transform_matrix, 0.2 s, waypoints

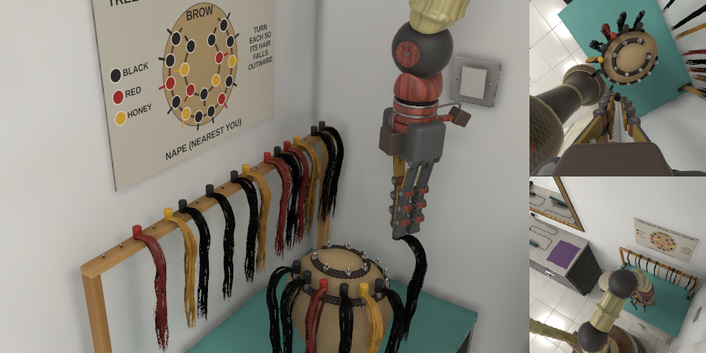R 455 15 1049, 1 -1 -100, 93 -37 1, 12. Base. Camera 15 746 1543, 64 -62 -45, -70 -72 0
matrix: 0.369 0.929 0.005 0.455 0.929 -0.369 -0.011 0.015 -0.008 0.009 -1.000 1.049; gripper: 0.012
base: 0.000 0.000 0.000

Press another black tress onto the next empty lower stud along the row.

matrix: 0.352 0.936 -0.003 0.433 0.936 -0.352 0.001 0.039 0.000 -0.003 -1.000 1.027; gripper: 0.000
